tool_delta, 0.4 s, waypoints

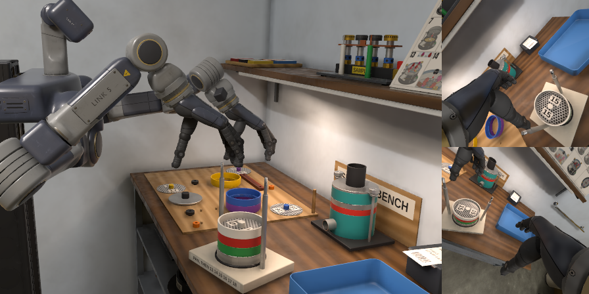R -25 234 846, 0 100 0, 97 0 25, 96, tips 15 -12 123, 21 106 124, 4 106 125, -13 107 122, -28 104 102. L 81 294 1119, 0 100 0, -100 0 -8, 92, tips 15 13 122, 21 -93 125, 4 -95 125, -12 -96 121, -28 -96 107. Base. Camera 589, 0 24 97, 100 -2 0

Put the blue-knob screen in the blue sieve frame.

R500500500t500500500 L423458499500500510465t500482502i500517500m500520501r500519500l500514503 B500500500
